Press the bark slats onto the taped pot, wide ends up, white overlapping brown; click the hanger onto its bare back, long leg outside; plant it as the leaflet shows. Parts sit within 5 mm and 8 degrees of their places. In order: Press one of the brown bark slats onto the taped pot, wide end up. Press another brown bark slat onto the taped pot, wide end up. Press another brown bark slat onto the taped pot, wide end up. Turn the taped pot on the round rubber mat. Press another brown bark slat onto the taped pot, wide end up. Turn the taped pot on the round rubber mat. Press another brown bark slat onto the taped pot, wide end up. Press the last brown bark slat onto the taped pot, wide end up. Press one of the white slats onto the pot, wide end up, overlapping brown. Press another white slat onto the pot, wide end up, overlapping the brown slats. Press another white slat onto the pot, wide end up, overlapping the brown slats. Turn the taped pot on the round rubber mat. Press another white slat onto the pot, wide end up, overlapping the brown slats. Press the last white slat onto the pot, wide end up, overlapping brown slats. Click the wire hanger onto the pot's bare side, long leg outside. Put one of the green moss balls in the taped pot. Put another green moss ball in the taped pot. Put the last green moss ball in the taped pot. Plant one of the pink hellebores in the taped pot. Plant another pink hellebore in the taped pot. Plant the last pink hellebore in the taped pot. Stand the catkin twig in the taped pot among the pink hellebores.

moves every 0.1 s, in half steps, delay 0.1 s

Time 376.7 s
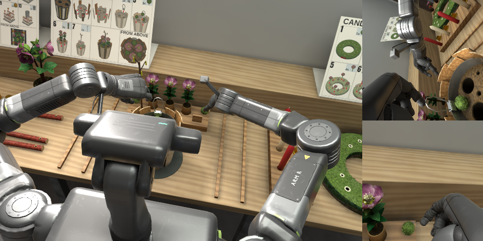C546 R541698462462588530556496582026t515518624i515576625m506543574r490540566l478539559e590635366 L476663427511586549403520486021t515479624i515427626m506457574r490460566l478460558e379652376

R500542562499524504500 L410464477460466476500l501501501
R503530544500518504500 L411470481460464476500
R502514524501510503500 L417478483461462479500
R503506510 L420482486461462479500
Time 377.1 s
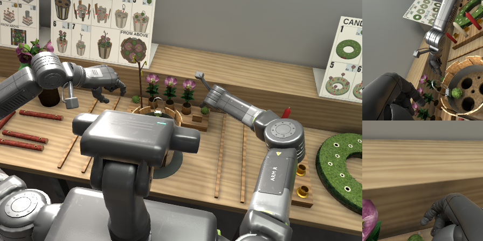C546 R540707476464587534569500573027t515518624i515576625m506543574r490540566l478539559e577645373 L458656422517595528414528457021t515479624i515427626m506457574r490460566l479461560e368649363

L427486489461460479500
L434492492464460478500
L446496495467462479500
L458498497470464482500
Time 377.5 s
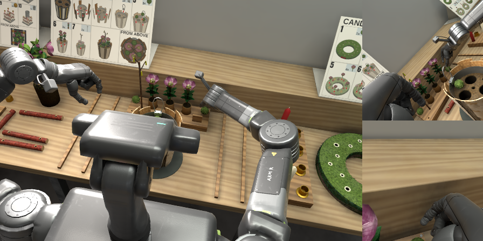C546 R540708477464587535570500571027t515518624i515576625m506543574r490540566l478539559e575646374 L442654419528596508435525428021t515479624i515427626m506457574r490460566l479461560e361647351

L471498498476470484500
L484500498483480489500
L493498497489488494500
hold
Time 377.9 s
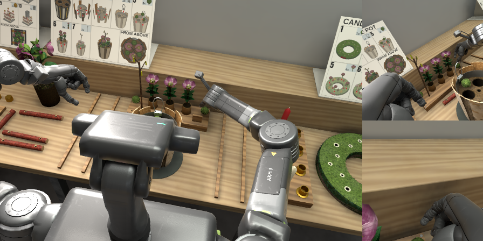C546 R540708477464587535570500571027t515518624i515576625m506543574r490540566l478539559e575646374 L436654418538592498454517413021t515479624i515427626m506457574r490460566l479461560e359646345

hold
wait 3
R503496497 L503498497
hold
L505498498
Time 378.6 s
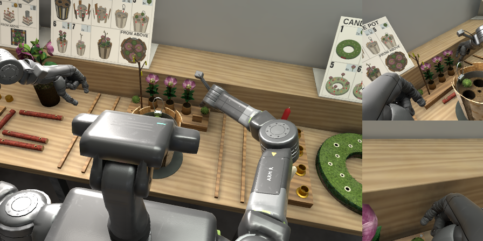C546 R540708477464587535570500571027t515518624i515576625m506543574r490540566l478539559e575646374 L436654418539592497457516411021t515479624i515427626m506457574r490460566l479461560e359646345

R503498499
hold
L501496496
hold
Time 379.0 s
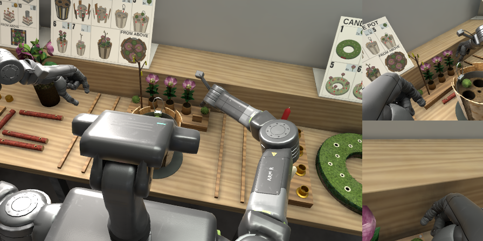C546 R541708477464587535570500571027t515518624i515576625m506543574r490540566l478539559e575646374 L436654418539592497457516411021t515479624i515427626m506457574r490460566l479461560e359646345

R501504496t500505500i500496500m500500499r500500499l501501500
R501512496t500501500i500499500m499500500r500500501
R503522499t500504500i500496500m500500499r500500499
R503530499t500498500i500501500m500500501r500500501
R503534499e487516506
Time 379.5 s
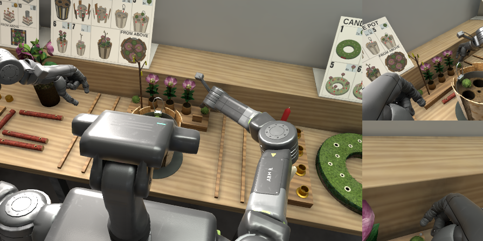C546 R541711477464587535570500571023t515520624i515574625m506543574r490540566l479539559e575648374 L436653418539592497457516411021t515479624i515427626m506457574r490460566l479461560e359646345

R501536498
R503530499
R503524497
R503514499
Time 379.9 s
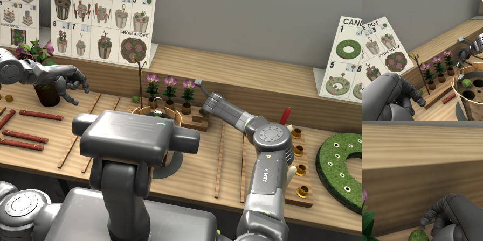C546 R541718478464587535570500571025t515519624i515575625m506543574r490540566l479539559e573651375 L436654418539592497457516411021t515479624i515427626m506457574r490460566l479461560e359646345

R501508498
hold
hold
hold
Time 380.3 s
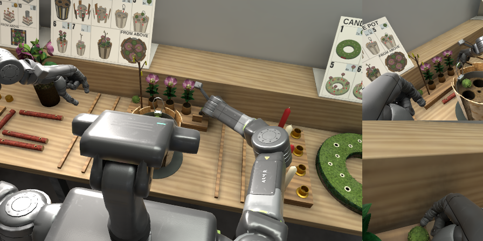C546 R541721478464587535570500571025t515519624i515575625m506543574r490540566l479539559e572653375 L436653418539592497457516411021t515479624i515427626m506457574r490460566l479461560e359646345

Rt500506500i500495500
Rt500511500i500489500
Rt500512500i500489500
Rt500505500i500494500
Rt501503499i501497499m500500499r500500499
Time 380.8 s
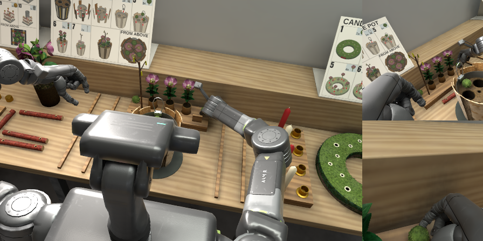C546 R541721478464587535570500571016t515525625i515569626m506543574r490540566l479539559e572653375 L436653418539592497457516411021t515479624i515427626m506457574r490460566l479461560e359646345

Rt500506498i501493498m500500497r500500497l500500497
R503496499
R503490499t500511498i501490498m500500497r500500497
R501480496m500500497r500500497l501501498
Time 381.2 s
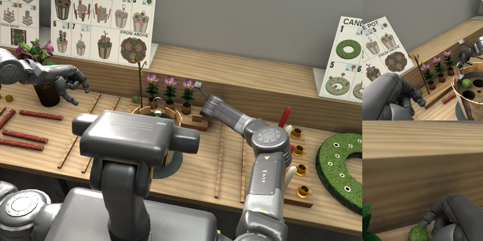C546 R541720478464587535570500571016t515525624i515568625m506543572r490540564l479540557e572653375 L436654418539592497457516411021t515479624i515427626m506457574r490460566l479461560e359646345

R501472496m500500497r500500497l501501498
R503462499t501510498m500500497r500500497l501501498
R503456499m500500497r500500497l500500498
R501456496
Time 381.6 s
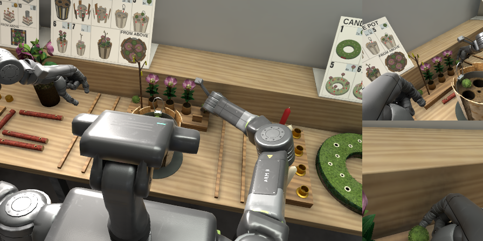C546 R541715478464587535570500571015t515526625i515569626m506543568r490540560l479541554e573651375 L436653418539592497457516411021t515479624i515427626m506457574r490460566l479461560e359646345

R501462496m500500497r500501497l500500498
R501476496
Rm500500497l500501498
hold
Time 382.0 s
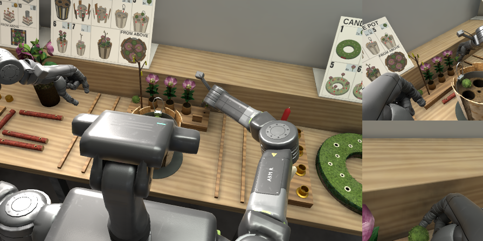C546 R541709477464587535570500571015t515526625i515569626m506543565r490541557l479541552e575647374 L436653418539592497457516411021t515479624i515427626m506457574r490460566l479461560e359646345

Rm500501498r499501499
hold
R501496496
R496490488499498502500m500501500r500502499e505484498
R490480475499496504500
R483464455498490506500
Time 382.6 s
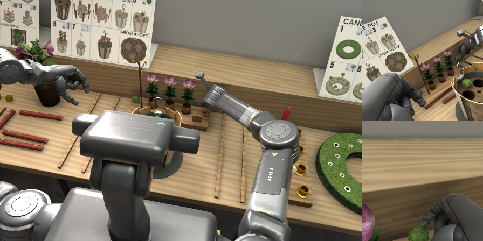C546 R540708477464587535570500572016t515526625i515569626m506545563r490542556l478541551e576646374 L436654418539592497457516411021t515479624i515427626m506457574r490460566l479461560e359646345

R474448439499484508500
R468434428498476510500
R461426423498470510500e555454463 Le500500500
R458420424499466508500e546450464
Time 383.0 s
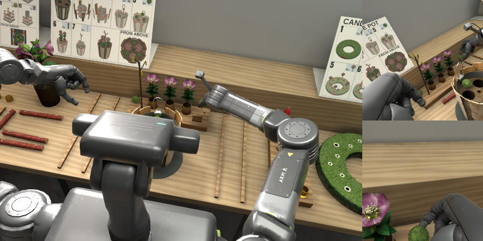C546 R535699466456585530562504578016t515526625i515569626m506545563r490543556l478541551e585639369 L436653418539592497457516411021t515479624i515427626m506457574r490460566l479461560e359646345

R455416427500462504500
R454414431502456501500
R448412435504452500500
R441418437505450498500
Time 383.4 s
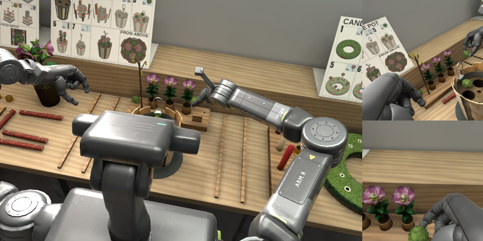C546 R526683451448583518540505591016t515526625i515569626m506545563r490543556l478541551e594629362 L436653418539592497457516411021t515479624i515427626m506457574r490460566l479461560e359646345

R432426438506450496500e502470488
R421438438507450494500e490472498
R413452437505450493500e482482508
R408474437502454494500e474494518
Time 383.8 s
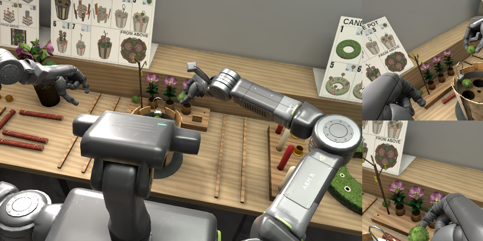C546 R512668438447585503507500600016t515526625i515569626m506545563r490543556l478541551e595623359 L436654418539592497457516411021t515479624i515427626m506457574r490460566l479461560e359646345

R406490438501458496500e467500524
R409508442503464499500e465502525
R414520444502470501500
R432536455500478500500
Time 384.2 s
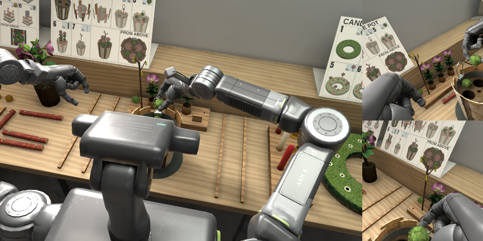C546 R493666426451587490478499597016t515526625i515569626m506545563r490543556l478541551e589622363 L436654418539592497457516411021t515479624i515427626m506457574r490460566l479461560e359646345

R451548466500486500500
R473558481500492500500
R487562489
R499554497
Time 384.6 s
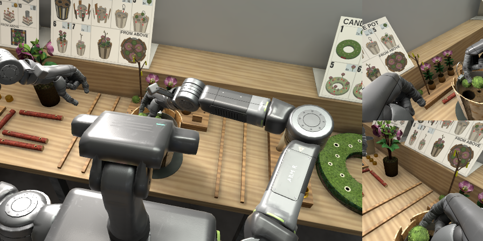C546 R482675418453587484466499594016t515526625i515569626m506545563r490543556l478541551e584626368 L436653418539592497457516411021t515479624i515427626m506457574r490460566l479461560e359646346

R501544498e500518504
R501532498e499512504
R501520496e497506503
hold
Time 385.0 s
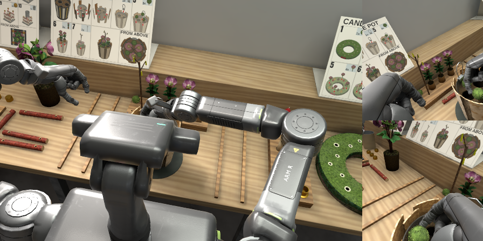C546 R481685418453587484466499594016t515526625i515569626m506545563r490543556l478541551e583631369 L436653418539592497457516411021t515479624i515427626m506457574r490460566l479461560e359646346

hold
R503498499
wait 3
R501500496
R503504497
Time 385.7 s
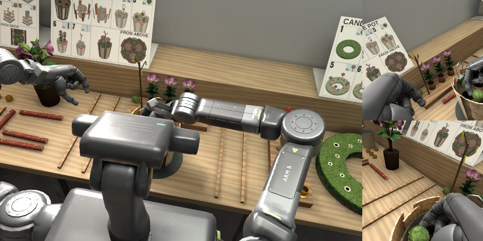C546 R481686418453587484466499594016t515526625i515569626m506545563r490543556l478541551e583631369 L436653418539592497457516411021t515479624i515427626m506457574r490460566l479461560e359646346

R503508497501500503500
R503512497
R504516495
R504520495500498500500
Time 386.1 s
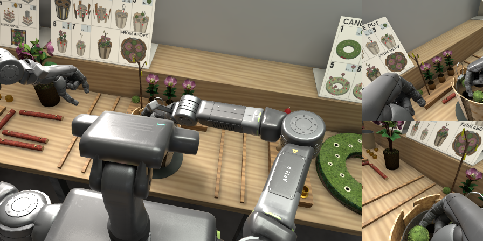C546 R481688418452586484466498594016t515526625i515569626m506545563r490543556l478541551e584633369 L436653418539592497457516411021t515479624i515427626m506457574r490460566l479461560e359646346

R503520497
R501518498
R501512498
R501508498
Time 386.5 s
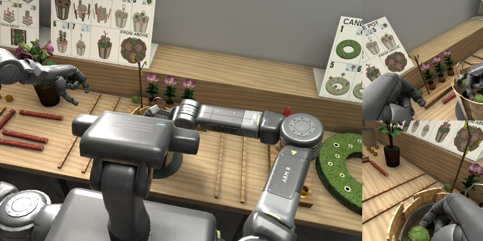C546 R482692418452586484465498594016t515525625i515569626m506545563r490543556l478541551e584635370 L436653418539592497457516411021t515479624i515427626m506457574r490460566l479461560e359646346

hold
hold
hold
hold
Rt500505499i500495499 L505506508501496498500t500504500i500497500
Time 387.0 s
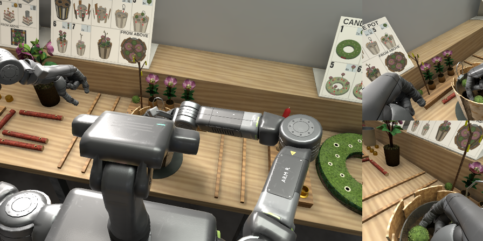C546 R482694418452586484465498594016t515526625i515569626m506545563r490543556l478541551e584636370 L436653418539592497457516411021t515479624i515427626m506457574r490460566l479461560e359646346

Rt499500500i500499500 L511516521499492497500
Rt500499500i500501500 L519532539496488494500
R503498499t500498500i500502500 L526542555494482493500e516510536
R503494499t500498500i500502500 L531556570493476491500e520514542
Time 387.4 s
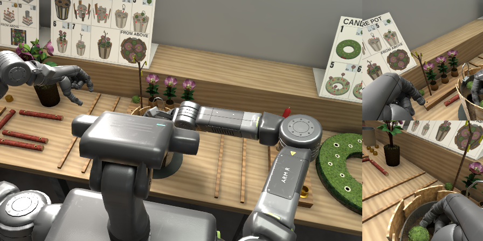C546 R481694418452586484465498594019t515524625i515570626m506545563r490543556l478541551e583636370 L438658424542591498463515408026t515482624i515424626m506457574r490460566l479461560e360648348

R503488499t500497500i500503500 L534558579494472489500
R503474499m500499502r500499501l500499501 L536566584492472488500
R501460496i500501500m500499505r500499502l501498503 L536564584492472488500
R503442497m500498507r500498506l500498505e500466494 L537564583492470488500
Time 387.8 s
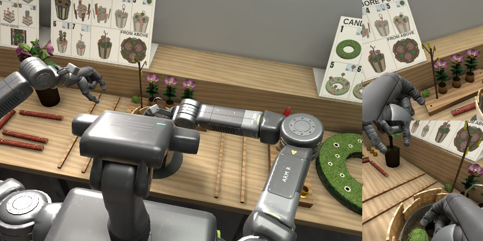C546 R482691418452586484465498594022t515521625i515573626m506545564r490543556l478541551e584635369 L445671441549587501481511403027t515482624i515424626m506457574r490460566l479461560e365652358

R508430495m500499507r500499504e504458489 L537566583492470488500
R523424491503502499500m500500506r500497504 L535564582494470489500
R542428484503506497500m500500502r500498503l501500502 L535566582494470489500
R567436476506508496500m500500502r500499503 L537562583494470489500
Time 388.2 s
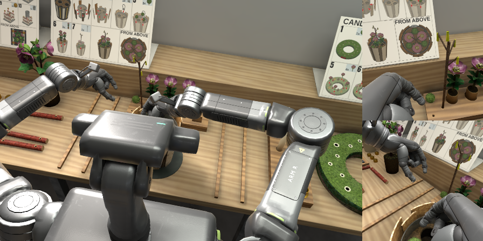C546 R484677417452587485466498594022t515521625i515573626m507543572r490540562l478539556e586627367 L452684458555583506501506400027t515482624i515424626m506457574r490460566l479461560e374659370

R589448470508510497500m500500502r500500502l501500502 L539564583491470490500e569530554
R603456466508512495500r500500502l500500502e575478428 L537562583491470490500e574526552
R610458463508512495500r500500502e576482418 L536562584494470489500e580528550
R610460463509512493500e574490413 L533558577494474489500e581528541
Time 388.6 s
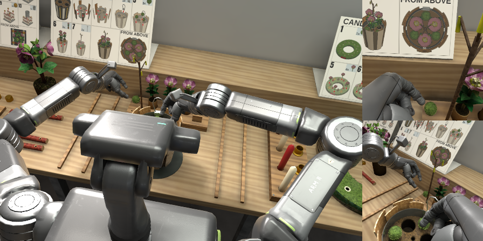C546 R502667412454589494474493596022t515521625i515573626m507543574r490539565l479539558e599622355 L460697476560579512521498402027t515482624i515424626m506457574r490460566l479461560e388665380

R609464462509512493500r500501501l500500501e568500410 L529552565495476492500e576522536
R609462462509512493500e563506406 L520536548496482494500
R608462464507512492500e560516405 L514524531497488497500
R601464466507512494500e550518408 L504508517499492497500
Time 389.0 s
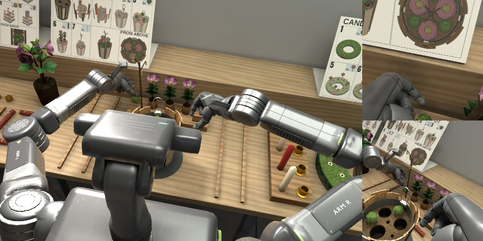C546 R525660405458591504482488598022t515521625i515573626m507543574r490540566l478539560e613621337 L465707488562577517534493406027t515482624i515424626m506457574r490460566l479461560e402669388

R587468469507510494500e539522421
R564476477506508496500e525516441
R542484486503504497500
R522492493
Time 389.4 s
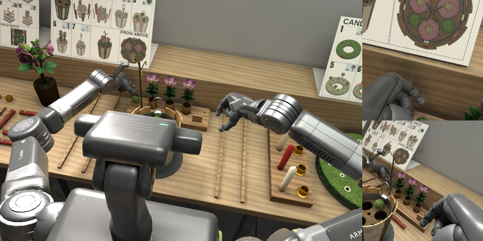C546 R541654400461591511488483598022t515521625i515573626m507543574r490540566l478539560e621625320 L465708490562576518536492407027t515482624i515424626m506457574r490460566l479461560e405670389

hold
hold
hold
hold
hold
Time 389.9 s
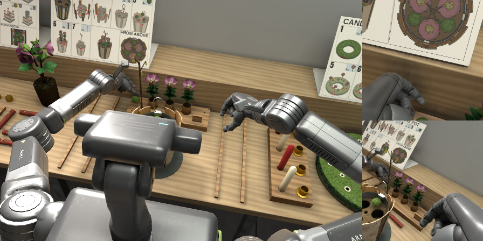C546 R543654400462592511488483598022t515521625i515573626m507543574r490540566l478539560e622626318 L465708490562576518537492407027t515482624i515424626m506457574r490460566l479461560e405670389

hold
R496498499 L496498499
hold
hold
hold
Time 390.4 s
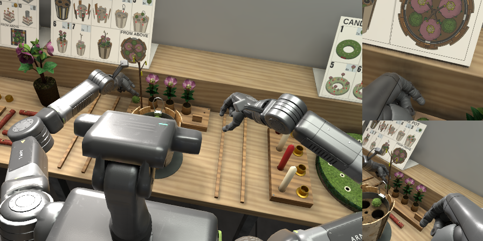C546 R543654400462592511488483598022t515521625i515573626m507543574r490540566l478539560e622626318 L465708490562576518537492407027t515482624i515424626m506457574r490460566l479461560e405670389

L501504498t500499500i500501500
L501512498
L501524498
L498532499
L499536497
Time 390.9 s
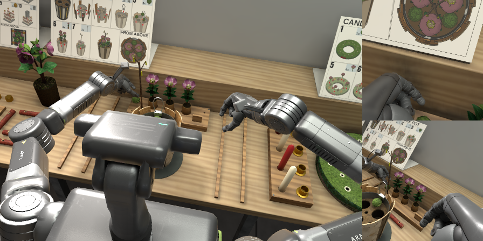C546 R543654400462592511488483598022t515521625i515573626m507543574r490540566l478539560e622626318 L465711490562576518537492407026t515482624i515425626m506457574r490460566l479461560e406671389

L499536497
L501530498
L499526497
R499498497 L501514498
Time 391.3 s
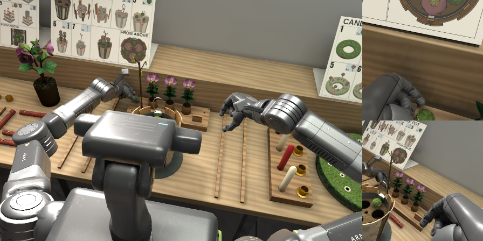C546 R543654400462592511488483598022t515521625i515573626m507543574r490540566l478539560e622626318 L465718490562576518537492407026t515481624i515425626m506457574r490460566l479461560e407674388

L498506499
L498502499
hold
hold
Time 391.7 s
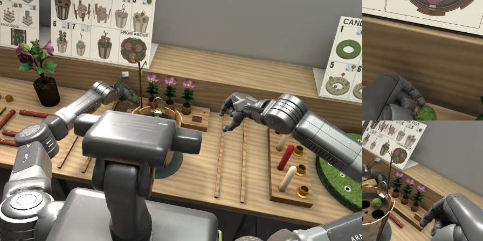C546 R543654400462592511488483598022t515521625i515573626m507543574r490540566l478539560e622626318 L465721490562576518537492407026t515481624i515425626m506457574r490460566l479461560e408675388

Lt500497500i500505500
Lt500492500i500510500
Lt500488500i500514500
Lt500489500i500507499
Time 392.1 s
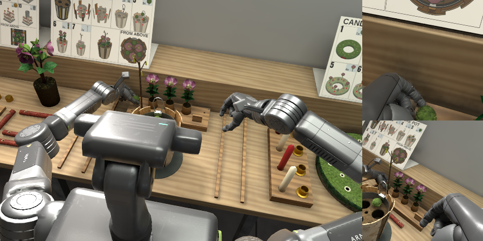C546 R543654400462592511488483598022t515521625i515573626m507543574r490540566l478539560e622626318 L465721490562576518537492407018t515477624i515431626m506457574r490460566l479461560e408675388

Lt500499499
Lt500495498i501509497m500500498r500500498l500499498
Lt501493497i502511497m500500497r500500497l501500497
L499492497t501491498
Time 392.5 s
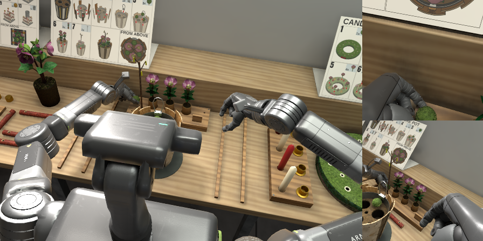C546 R543654400462592511488483598022t515521625i515573626m507543574r490540566l478539560e622626318 L465721490562576518537492407017t515477624i515433626m506457574r490460565l479461559e408675388

L501486498t501490498m500500497r500500497l501500497
L499476497m500500497r500500497
L499468497m500500497l500500498
L499456497m500500497r500500497l500500498
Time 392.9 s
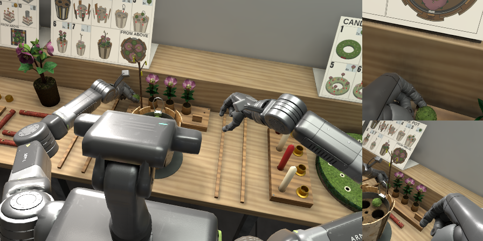C546 R542654400462592511488483598022t515521625i515573626m507543574r490540566l478539560e622626318 L465718490562576518537492407017t515476624i516433625m506456570r490460562l479461555e408675388

L501452498
L499458497m500500497r500499497l500499498
L499470497
L499482497m500500497r500499498l500499498
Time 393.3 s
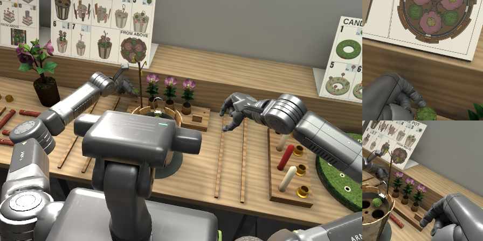C546 R543654400462592511488483598022t515521625i515573626m507543574r490540566l478539560e622626318 L465710490562576518537492407017t515477624i516433625m506456567r490460559l479460553e406672388

hold
Lm500499498r499499498l500499499
hold
hold
L490492492503506497500m500499499r500498499
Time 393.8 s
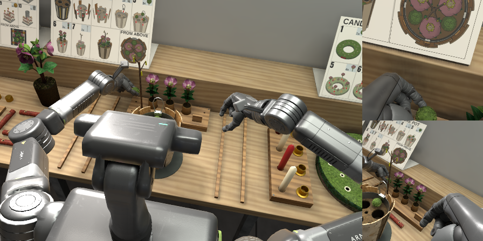C546 R543654400462592511488483598022t515521625i515573626m507543574r490540566l478539560e622626318 L465709490562576518537492407017t515477624i516433625m506456564r490459556l478459551e406671389

L478482485508510495500e463496486
L460466470512516490500
L455450455513522488500
L457436439511524487500
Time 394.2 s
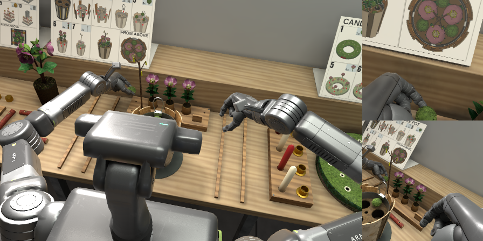C546 R543654400462592511488484598022t515521625i515573626m507543574r490540566l478539560e622626318 L460704486567572517529496404017t515477624i515433625m506455563r490457556l478459551e399670386

L469426428508524490500
L487420422504522495500
L505416419499520497500
L521418416495518502500
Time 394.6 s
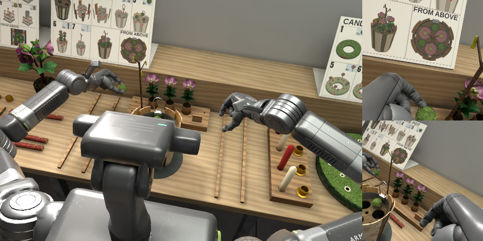C546 R542654400462592511488483598022t515521625i515573626m507543574r490540566l478539560e622626318 L455690472573568510514500401017t515477624i515433625m506455563r490457556l478459551e384667376

L532422416492516503500e473462486
L543428416490516505500e483460494
L552434415490518505500e495468502
L559440413489518506500
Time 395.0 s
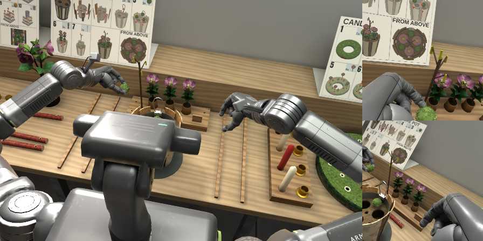C546 R542654400462592511488483598022t515521625i515573626m507543574r490540566l478539560e622626318 L462675455572570499503495400017t515477624i515433625m506455563r490457556l478459551e378660373

L564448415491520507500
L572458418493522506500
L577470420496526505500
L584484421498528506500
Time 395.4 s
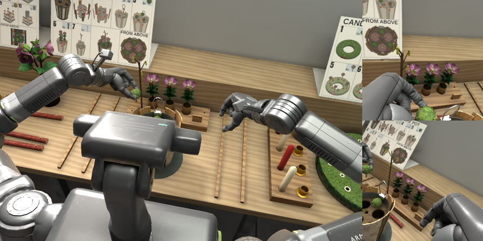C546 R542654400462592511488483598022t515521625i515573626m507543574r490540566l478539560e622626318 L475666438567573485490490401017t515477624i515433625m506455563r490457556l478459551e379656375

L586496426502532505500
L584512431505532504500e538504529
L579524438506530502500e537506527
L562538451506524502500e530518518
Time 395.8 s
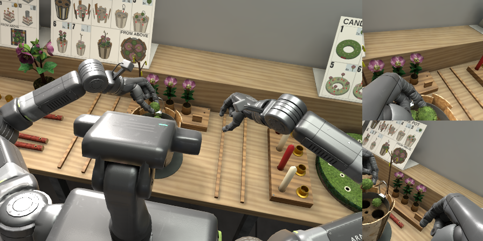C546 R543654400462592511488483598022t515521625i515573626m507543574r490540566l478539560e622626318 L492667423560575473469491405017t515477624i515433625m506455563r490457556l478459551e386656381

L543548467504518501500e522526510
L524558481
L510560491
L501552496
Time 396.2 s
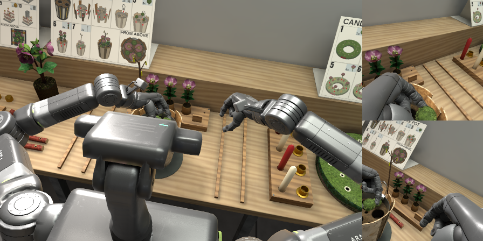C546 R543654400462592511488483598022t515521625i515573626m507543574r490540566l478539560e622626318 L500677417556577469460492409017t515477624i515433625m506455563r490457556l478459551e391661384

L499544497501500498500
L498530499
L499518497
L498508499
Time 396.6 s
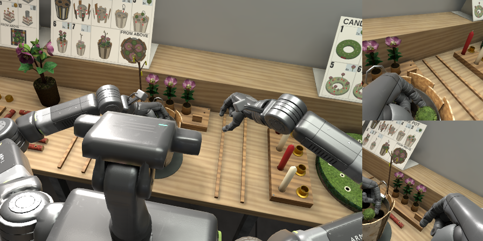C546 R542654400462592511488483598022t515521625i515573626m507543574r490540566l478539560e622626318 L501686417557576469459493409017t515477624i515433625m506455563r490457556l478459551e391665382

Lt502490498
hold
hold
L498500499
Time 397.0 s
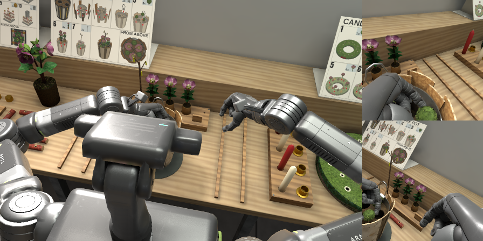C546 R543654400462592511488483598022t515521625i515573626m507543574r490540566l478539560e622626318 L500687417557576469460493409017t516476624i515433625m506455563r490457556l478459551e390666382

L500502500
L500508500
L501512498499500502500
L501518498
